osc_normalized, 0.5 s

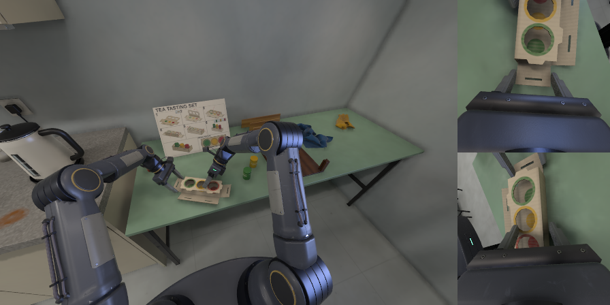R 520 -52 39, -15 57 -81, 82 -38 -42, 65. L 566 93 18, -21 -45 -87, -91 42 0, 72. Camera 53 -24 670, 70 -21 -69, -29 -96 0

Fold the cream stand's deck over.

[-0.005, 0.003, -0.015, 0.000, 0.000, 0.000, -0.18, 0.000, 0.002, -0.001, 0.000, 0.000, 0.009, -0.53]
